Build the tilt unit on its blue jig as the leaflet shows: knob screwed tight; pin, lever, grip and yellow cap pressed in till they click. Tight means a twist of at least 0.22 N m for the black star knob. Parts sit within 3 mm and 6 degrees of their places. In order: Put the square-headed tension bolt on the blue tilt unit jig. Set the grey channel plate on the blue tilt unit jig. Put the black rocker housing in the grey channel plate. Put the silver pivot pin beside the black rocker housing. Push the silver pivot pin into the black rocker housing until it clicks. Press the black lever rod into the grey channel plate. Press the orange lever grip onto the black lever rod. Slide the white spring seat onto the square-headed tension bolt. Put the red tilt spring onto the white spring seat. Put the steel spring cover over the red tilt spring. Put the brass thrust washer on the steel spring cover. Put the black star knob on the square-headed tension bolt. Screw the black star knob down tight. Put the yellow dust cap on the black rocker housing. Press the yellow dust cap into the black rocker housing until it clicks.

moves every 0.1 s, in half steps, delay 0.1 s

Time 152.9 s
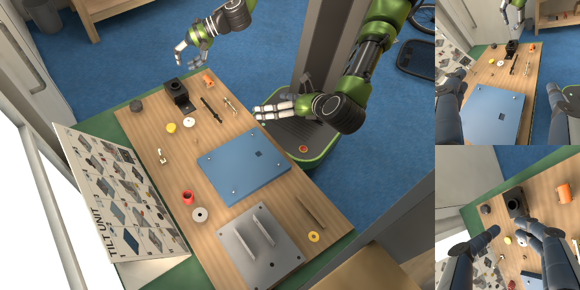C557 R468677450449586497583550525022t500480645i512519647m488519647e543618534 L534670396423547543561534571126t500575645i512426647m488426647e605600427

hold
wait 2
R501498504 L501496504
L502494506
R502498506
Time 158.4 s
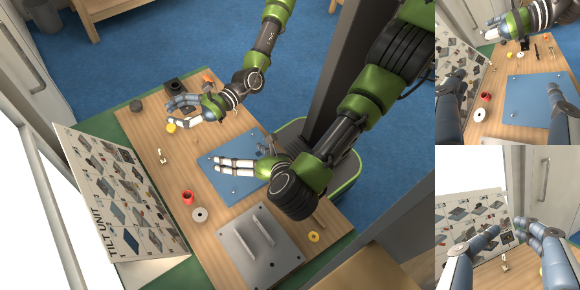C557 R462665384401510492492499600022t500480645i512519647m488519647e550616474 L508670351436547561577534554126t500575645i512426647m488426647e585601365

B516519487
B508510493
R502496508
hold
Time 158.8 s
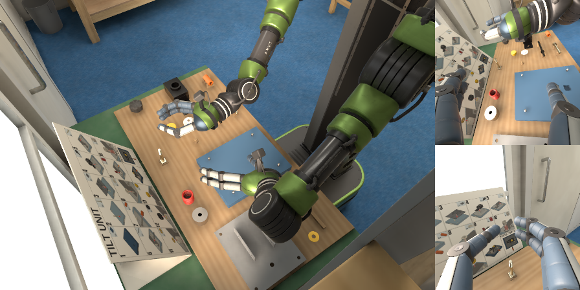C557 R458666379401510497497499600022t500480645i512519647m488519647e550616466 L502670344439547564579534550126t500575645i512426647m488426647e580601355

hold
hold
hold
hold
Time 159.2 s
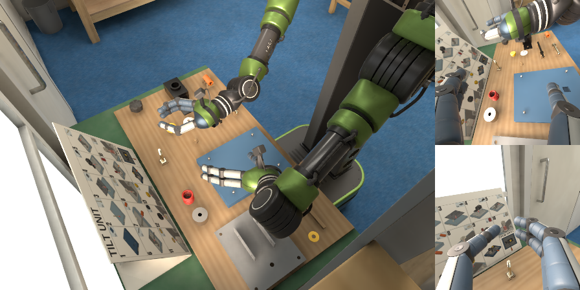C557 R458665381401510496496500600022t500480645i512519647m488519647e550616465 L503669346439547564579534550126t500575645i512426647m488426647e580601355

hold
hold
hold
hold
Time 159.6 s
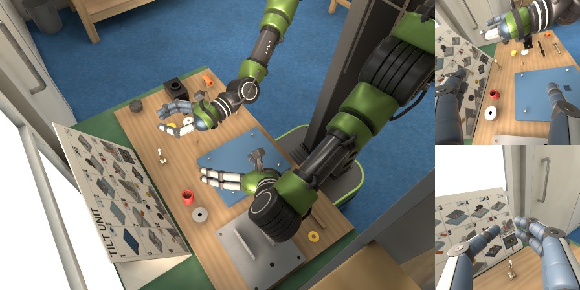C557 R458665380401510497496500600022t500480645i512519647m488519647e550616465 L502669345439547564579534551126t500575645i512426647m488426647e580601355

R501506502e496506495 L501504502e494502495
R500520500e496520495 L500520500e494516495
R500536500e497536497 L500536500e495534497
R501550502e496546495 L501552502e494542495
